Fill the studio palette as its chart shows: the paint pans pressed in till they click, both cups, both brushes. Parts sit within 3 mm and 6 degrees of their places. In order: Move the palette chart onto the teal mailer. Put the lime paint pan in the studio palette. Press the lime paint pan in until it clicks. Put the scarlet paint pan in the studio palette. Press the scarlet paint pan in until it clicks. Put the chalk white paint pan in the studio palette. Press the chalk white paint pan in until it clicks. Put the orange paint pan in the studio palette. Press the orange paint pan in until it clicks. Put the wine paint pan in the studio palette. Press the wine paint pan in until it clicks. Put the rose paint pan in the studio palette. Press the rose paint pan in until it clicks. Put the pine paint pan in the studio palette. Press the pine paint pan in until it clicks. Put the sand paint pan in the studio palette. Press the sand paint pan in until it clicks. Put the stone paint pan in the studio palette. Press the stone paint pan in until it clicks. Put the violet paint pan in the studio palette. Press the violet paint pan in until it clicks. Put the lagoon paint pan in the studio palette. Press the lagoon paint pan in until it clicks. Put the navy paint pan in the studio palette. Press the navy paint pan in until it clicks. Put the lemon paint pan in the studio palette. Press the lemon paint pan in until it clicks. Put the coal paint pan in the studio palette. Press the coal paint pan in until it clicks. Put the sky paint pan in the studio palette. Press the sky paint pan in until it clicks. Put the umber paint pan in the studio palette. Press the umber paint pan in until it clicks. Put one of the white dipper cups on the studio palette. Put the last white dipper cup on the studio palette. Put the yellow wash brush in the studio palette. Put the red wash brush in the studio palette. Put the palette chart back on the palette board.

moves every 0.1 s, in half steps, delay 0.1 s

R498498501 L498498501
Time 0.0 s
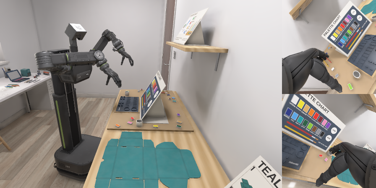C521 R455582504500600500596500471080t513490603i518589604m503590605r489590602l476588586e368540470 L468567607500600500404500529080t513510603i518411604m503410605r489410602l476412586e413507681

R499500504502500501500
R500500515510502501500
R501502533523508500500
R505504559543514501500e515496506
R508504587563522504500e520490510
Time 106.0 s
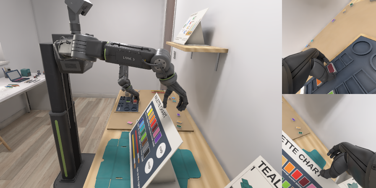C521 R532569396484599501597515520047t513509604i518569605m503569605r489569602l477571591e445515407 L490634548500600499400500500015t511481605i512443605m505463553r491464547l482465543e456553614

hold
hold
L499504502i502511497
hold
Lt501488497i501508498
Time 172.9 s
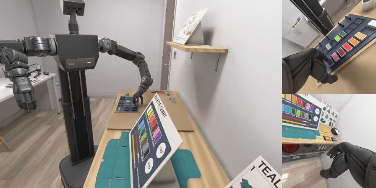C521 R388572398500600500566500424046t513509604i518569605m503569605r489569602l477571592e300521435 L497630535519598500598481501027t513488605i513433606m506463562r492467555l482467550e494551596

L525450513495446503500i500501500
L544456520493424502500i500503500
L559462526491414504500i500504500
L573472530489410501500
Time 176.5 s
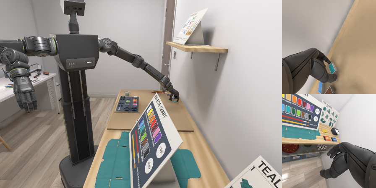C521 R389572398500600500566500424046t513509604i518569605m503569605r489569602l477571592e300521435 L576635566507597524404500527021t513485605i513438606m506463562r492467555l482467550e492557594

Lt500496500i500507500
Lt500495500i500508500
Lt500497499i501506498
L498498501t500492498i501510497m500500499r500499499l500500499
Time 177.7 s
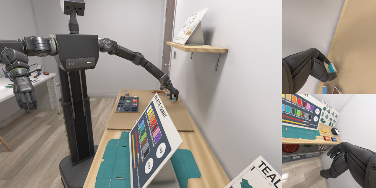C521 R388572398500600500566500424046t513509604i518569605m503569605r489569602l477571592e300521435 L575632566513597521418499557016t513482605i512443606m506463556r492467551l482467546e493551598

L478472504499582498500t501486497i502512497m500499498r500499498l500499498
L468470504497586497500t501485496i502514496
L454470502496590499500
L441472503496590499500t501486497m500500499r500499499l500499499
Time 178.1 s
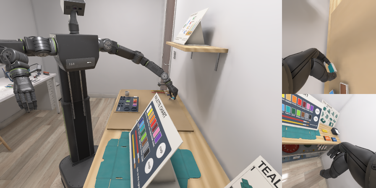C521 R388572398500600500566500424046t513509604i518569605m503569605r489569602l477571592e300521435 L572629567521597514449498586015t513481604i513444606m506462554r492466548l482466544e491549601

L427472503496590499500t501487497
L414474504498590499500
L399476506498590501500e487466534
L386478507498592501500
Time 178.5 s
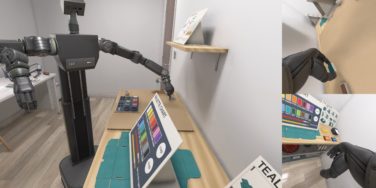C521 R389572398500600500566500424046t513509604i518569605m503569605r489569602l477571592e300521435 L562625567525597502494500600015t513481604i512444606m506462553r492465548l482465543e488549606

L372480507499592502500
L358484503499592502500e476456543
L344488504499590504500e460480549
L333490505499590504500e442504555
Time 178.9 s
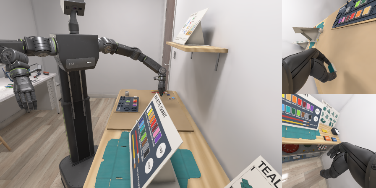C521 R389572398500600500566500424046t513509604i518569605m503569605r489569602l477571592e300521435 L544622567524597490542499591015t513481604i512444606m506462553r492465547l482465543e486541612

L328492510499590502500
L323496511499588502500
L321502510499584502500e430516545
L322508508501582502500e436512539
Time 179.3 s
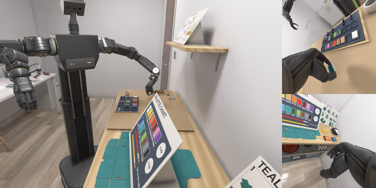C521 R388572398500600500566500424046t513509604i518569605m503569605r489569602l477571592e300521435 L518621567516597480579500561015t513481604i512444606m506462553r492465547l482465543e476542621

L326514507501580502500e449506530
L334522507501578502500e468494520
L355530507499566502500e482492512
L385538504499550502500
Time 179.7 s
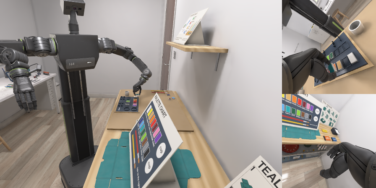C521 R388572398500600500566500424046t513509604i518569605m503569605r489569602l477571592e300521435 L491623568506597476597499522015t513481604i512444606m506462553r492465547l482465543e467543626

L418540503499532502500
L454532502
L479522503
hold
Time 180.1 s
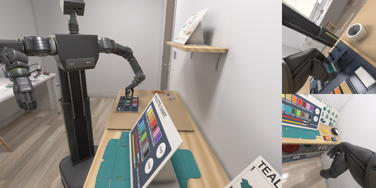C521 R388572398500600500566500424046t513509604i518569605m503569605r489569602l477571592e300521435 L475629569500597475600500500015t513481604i512444606m506462553r492465547l482465543e467543626

Lt500490498i502510497r499499499
Lt500494499i501507499r499499500
Lm500500501r500500501l500500501
Lm500500502
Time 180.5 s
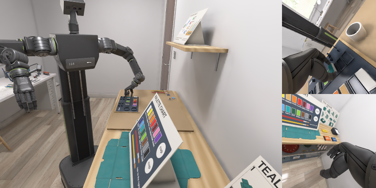C521 R388572398500600500566500424046t513509604i518569605m503569605r489569602l477571592e300521435 L475631569500597475600500499016t513481604i513443606m506462553r491464547l482465543e467544626

Li501507498l500501502
L499502502
L499506502
L499512502
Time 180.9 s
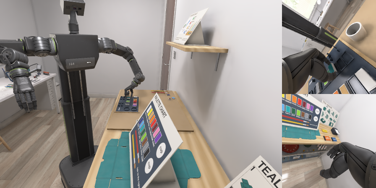C521 R388572398500600500566500424046t513509604i518569605m503569605r489569602l477571592e300521435 L475631569499597475600500499016t513482604i512443606m506462554r492464548l482466544e467544626

L499518502
L498516501
L494512500
L494504500
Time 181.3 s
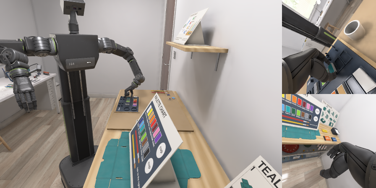C521 R388572398500600500566500424046t513509604i518569605m503569605r489569602l477571592e300521435 L475633569499597475600501499016t513482604i512443606m506462555r492464548l482466545e468545625

hold
Lt500492499m500501501r500500501
L496500501t500489498i501508498
Lt501488498i502509498m500500499r500500499l501499499
Lt501486497i502510497
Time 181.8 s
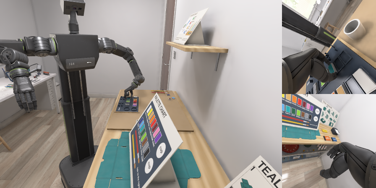C521 R388572398500600500566500424046t513509604i518569605m503569605r489569602l477571592e300521435 L474634569500597475600500499016t512483605i513445605m506463555r492464549l482466545e468545625

Lt501485496i502511497l500499498
L498500501t500492499i500505499l500500499
L501500502t499500500i499500500m500500501r500500501l500501501
Lt500501500i500499500
Lt500502500i500498500
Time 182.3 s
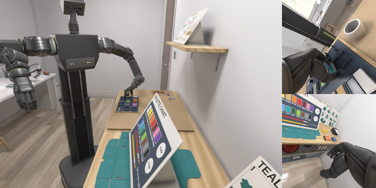C521 R388572398500600500566500424046t513509604i518569605m503569605r489569602l477571592e300521435 L474634569499597475600500499017t512484605i512444605m506463554r492465548l482465543e468545625

Lt500502500i500498500
Lt500503500i500497500
Lt500506500i500490500m500501503r500500502l500500501
Lt500503500m500501505r500500503l501502502
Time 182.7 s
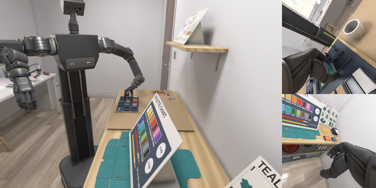C521 R388572398500600500566500424046t513509604i518569605m503569605r489569602l477571592e300521435 L474634569499597475600500499021t512486605i512442605m506463555r492465549l482466544e468545625

L500490500505500495500i500494500m499500505l501502503
L496476499511500489500t500499500i500495500m499500504
L509468496527498478500i500495500r500500502e503486503
L537468493540496467500m500500502l500500501e528484489
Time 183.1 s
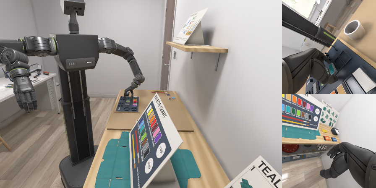C521 R389572398500600500566500424046t513509604i518569605m503569605r489569602l477571592e300521435 L475633569501597477600498499027t512489605i513435605m505463560r492465552l483468547e468544626

L550488493542496466500i500499500l500500501
L541516494530496475500i500501500r499500501l500500501
L524530496516498486500l500500501
L510526501
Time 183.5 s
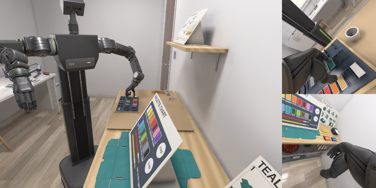C521 R388572398500600500566500424046t513509604i518569605m503569605r489569602l477571592e300521435 L480630568517598497599483499028t512488605i513432605m505463562r492465553l482468548e473542623

L508520502i500504501r500501501l500500501
L511508505
L511504505l500499501
L511504505i500503501r500501501
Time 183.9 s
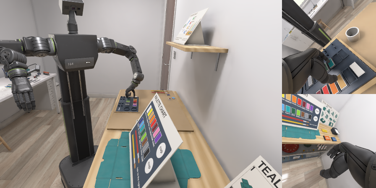C521 R387572398500600500566500424046t513509604i518569605m503569605r489569602l477571592e300521435 L480630568518598500598482499028t512488605i513432605m505463562r491465554l482468550e476541621

Li500505501
hold
Li501508500
Li501509500
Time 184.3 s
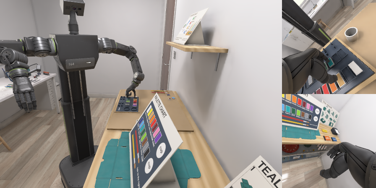C521 R388572398500600500566500424046t513509604i518569605m503569605r489569602l477571592e300521435 L481630568518598500598482499029t512488605i512429606m505463562r491466555l482467550e475541622

hold
Li501509499
Li501510499
hold
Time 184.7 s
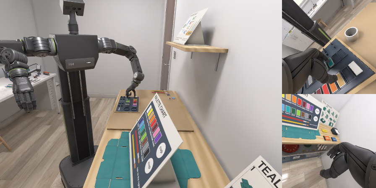C521 R388572398500600500566500424046t513509604i518569605m503569605r489569602l477571592e300521435 L481630568519598500598481499027t512488605i512433605m505463562r491466555l482467550e475541622

L502502501t500502500i501503500
L499486502i501501500
L501472502498496499500i501500500
L511466505499474502500i500496500
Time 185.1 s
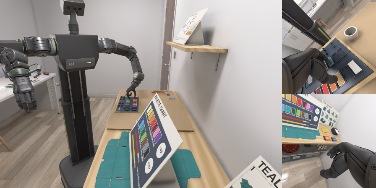C521 R388572398500600500566500424046t513509604i518569605m503569605r489569602l477571592e300521435 L482630568520598500598480499026t512490605i513437605m505463562r491466555l482467550e475541622

L522472510499446502500i499495500
L537482516499426504500t501500500i499495500
L550488522499414504500e449522521
L563492527497412503500e456518517
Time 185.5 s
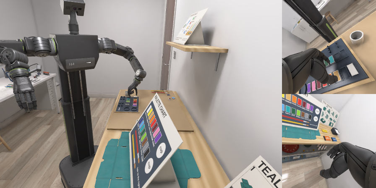C521 R388572398500600500566500424046t513509604i518569605m503569605r489569602l477571592e300521435 L486625570518598505595482526029t512490605i513432605m505463562r491466555l482467550e469543626

L572494532497410503500
L578496533497410503500
L581496536497410503500
L583496537495410503500
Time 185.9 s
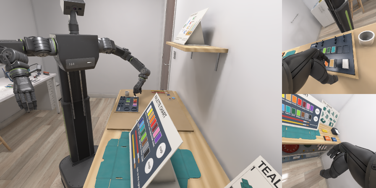C521 R388572398500600500566500424046t513509604i518569605m503569605r489569602l477571592e300521435 L497624575511599511572485568030t513490605i512432605m505463562r491466555l482467550e462546628

L587496538496410501500e474534497
L589496540496412501500e477542492
L589498540496410501500
L589498540494410500500
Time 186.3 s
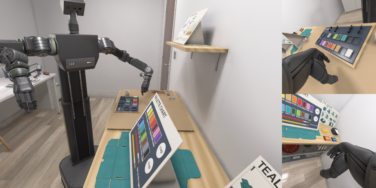C521 R388572398500600500566500424046t513509604i518569605m503569605r489569602l477571592e300521435 L511624580504599512532487594030t513490605i512432605m505463562r491466555l482467550e458551628

L591498541494410498500
L591500541494410498500
L592500541497410497500
L591500541497410497500
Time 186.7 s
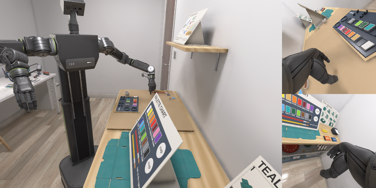C521 R388572398500600500566500424046t513509604i518569605m503569605r489569602l477571592e300521435 L525624586498600509484491598030t513490605i512432605m505463562r491466555l482467550e457556626

L591500541497412495500e515504492
L591500541495412495500e521500491
L589500540498410493500e523496492
L587500538498410493500
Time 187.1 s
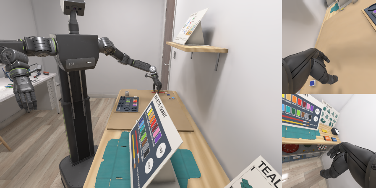C521 R388572398500600500566500424046t513509604i518569605m503569605r489569602l477571592e300521435 L539624593495600505440493580030t513490605i512432605m505463562r491466555l482467550e459557624

L585500537498410493500
L583500537498410491500
L582502534500410492500
L578502533500412492500
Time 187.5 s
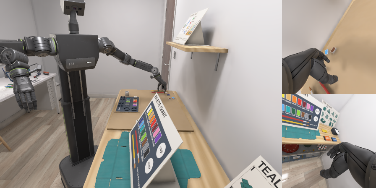C521 R388572398500600500566500424046t513509604i518569605m503569605r489569602l477571592e300521435 L552625599495600501409495541030t513490605i512431605m505463562r491466555l482467550e464557622

L576502533500412492500
L571504529502422492500
L563506527502434492500
L545504518503456495500
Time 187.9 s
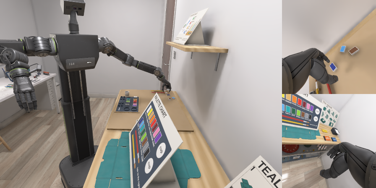C521 R388572398500600500566500424046t513509604i518569605m503569605r489569602l477571592e300521435 L564626603498600499400498497030t513490605i512431605m505463562r491466555l482467550e470559617

L526502511
hold
hold
hold
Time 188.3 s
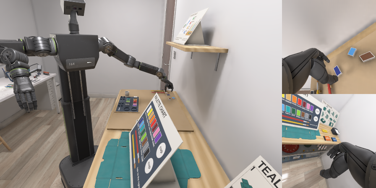C521 R389572398500600500566500424046t513509604i518569605m503569605r489569602l477571592e300521435 L569627605499600500402499483030t513490605i512431605m505463562r491466555l482467550e475561612

hold
L498526499500502500500t500497500i500503500
L496550499501504498500t500494500i500505500
L496558499i500505500
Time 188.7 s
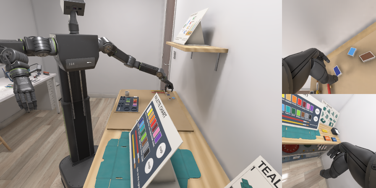C521 R388572398500600500566500424046t513509604i518569605m503569605r489569602l477571592e300521435 L569628605499600500401500483028t513489605i512433605m505463562r491466555l482467550e475561612

L498544499t500495500i500505500
L498524499t500496500i500504500
Lt500496500i500504500
Lt500496500i500504500
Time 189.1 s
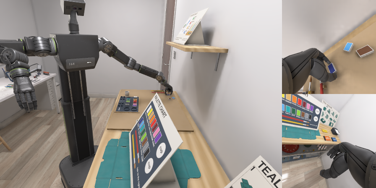C521 R389572398500600500566500424046t513509604i518569605m503569605r489569602l477571592e300521435 L569635605500600500401500484019t513483605i513439605m505463562r491466555l482467550e476565608

Lt500495500i500504500
Lt500495500i500502500
Lt500496499i501504499
Lt500491498i501509498m500500498r500500498l500500498
L498488501t501487496i502514496m500500497l501500498
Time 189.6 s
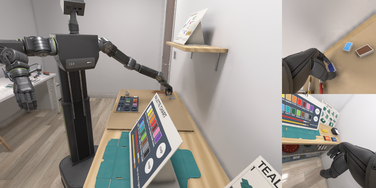C521 R388572398500600500566500424046t513509604i518569605m503569605r489569602l477571592e300521435 L569635605500600500401500484015t513480605i513440605m505463562r491466555l482467550e476565608

L492476500i501513497r500500497
L455464490498504499500t501487497i501514497m500500497l501500498
L413460479498506499500t501487497r500500498
L370464469499508502500m500500497r500500498l500500498
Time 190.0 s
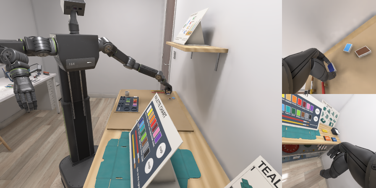C521 R389572398500600500566500424046t513509604i518569605m503569605r489569602l477571592e300521435 L566632604501600500401501485014t513479604i512441605m505463558r491466552l482467547e474564610

L346470465500508500500
L334478464500508500500m500500497r500500498l500500498
L332484463500508500500e357502547
L330490463499508502500m500500498r500499498l500499498e348514526
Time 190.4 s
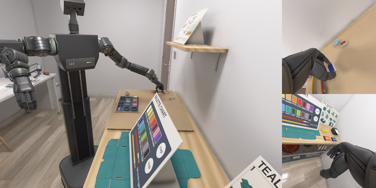C521 R388572398500600500566500424046t513509604i518569605m503569605r489569602l477571592e300521435 L543628598501600500401501489014t513479604i512442605m505463555r492467550l482467545e455565622

L330492461499508502500e341522505
L330496461498508501500e328534479
L329498458498508501500m500499499r500499498l500499499e324530463
L329500458499508502500e328510460
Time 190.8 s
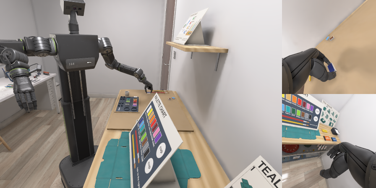C521 R388572398500600500566500424046t513509604i518569605m503569605r489569602l477571592e300521435 L517627592501600500400501494014t513479604i512442605m505463554r492466549l482466544e430568624

L331502457499510502500e337486460
L339504459499510502500e349468462
L351508462e360458458
L374512468498506501500e388454464
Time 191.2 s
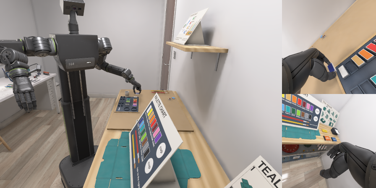C521 R388572398500600500566500424046t513509604i518569605m503569605r489569602l477571592e300521435 L491627586501600501400501499014t513479604i512442605m505462553r492465547l482465543e404568618

L399514475e421452479
L434516484498504501500e458462495
L465516491e486476507
Le500488508
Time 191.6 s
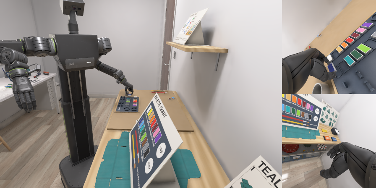C521 R388572398500600500566500424046t513509604i518569605m503569605r489569602l477571592e300521435 L475629582501600500400501501014t513479604i512442605m505462553r492465547l482465543e389561614

L498508499
L499504502
hold
hold
hold
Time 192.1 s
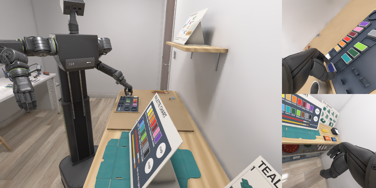C521 R388572398500600500566500424046t513509604i518569605m503569605r489569602l477571592e300521435 L474630582500600500400500501014t513479604i512442605m505462553r492465547l482465543e389560615

hold
hold
L504500501
L504502501
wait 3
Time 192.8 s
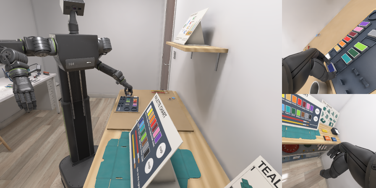C521 R388572398500600500566500424046t513509604i518569605m503569605r489569602l477571592e300521435 L475631582500600500400500501014t513479604i512442605m505462553r492465547l482465543e389560615

L501506502501502498500
L501512502
L501518502
L502520501
L504514501498502499500
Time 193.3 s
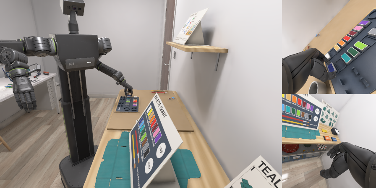C521 R388572398500600500566500424046t513509604i518569605m503569605r489569602l477571592e300521435 L475632582501600500400501502014t513479604i512442605m505462553r492465547l482465543e389560614

L506508500
hold
L506502502500500500500
hold
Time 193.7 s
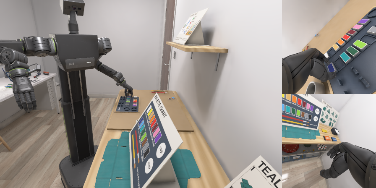C521 R388572398500600500566500424046t513509604i518569605m503569605r489569602l477571592e300521435 L475634582501600499400501503015t513480605i512442605m505462553r492465547l482465543e390561614

hold
hold
L502500501t500493499i501506499
L499500502t500499500i500499500
L498500501t500501500
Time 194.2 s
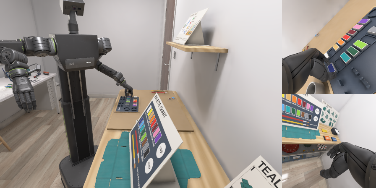C521 R388572398500600500566500424046t513509604i518569605m503569605r489569602l477571592e300521435 L475634582501600499400501503016t513481605i512442605m505462553r492465547l482465543e390562614

Lt500501500i500498500
Lt500502500i500498500
Lt500503500i500498500
Lt500507500i500493500m500501503r500501503l500500501
L501498502t500505500i500494500m500501506l501502503
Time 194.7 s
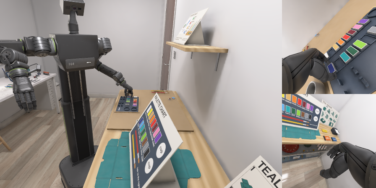C521 R388572398500600500566500424046t513509604i518569605m503569605r489569602l477571592e300521435 L475633582501600500400501503019t513483605i512439605m505462553r492465547l482465543e389561614

L502486501500500506500m500501506r500501506l501502504
L499472502500500515500m500500505l500501502e519488522
L479470503502500530500m500500504l500500501e510490515
L456478503502500540500r500500502l500500501e498494501
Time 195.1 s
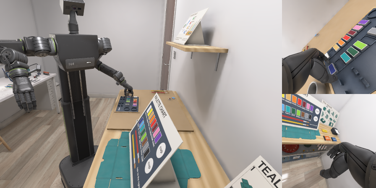C521 R388572398500600500566500424046t513509604i518569605m503569605r489569602l477571592e300521435 L475632582499600500400499503026t513488605i512433605m505464559r492466553l482467547e390560615

L456506503501500533500r500500502e492506490
L469528500l500500501e496516484
L485532500l500500501e499516489
L493526502i501501500l500500501e502512494
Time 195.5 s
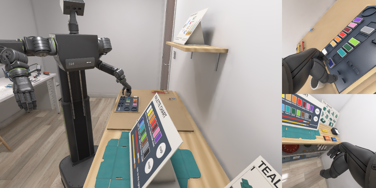C521 R388572398500600500566500424046t513509604i518569605m503569605r489569602l477571592e300521435 L469630582483598501402483502027t513488605i512433605m505464562r492466555l482467548e390560615

L495516503500500506500l500500501e502506499
L497506503i502503501l500500501
L497504503i503504502
Ll501500501
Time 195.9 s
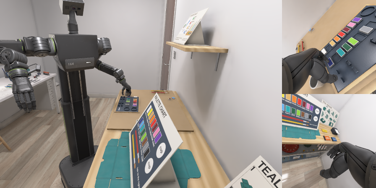C521 R388572398500600500566500424046t513509604i518569605m503569605r489569602l477571592e300521435 L469630582483599501402483503028t513488605i511431604m505464562r492466555l482467549e389561614

Li502505501
hold
Li502506500
hold
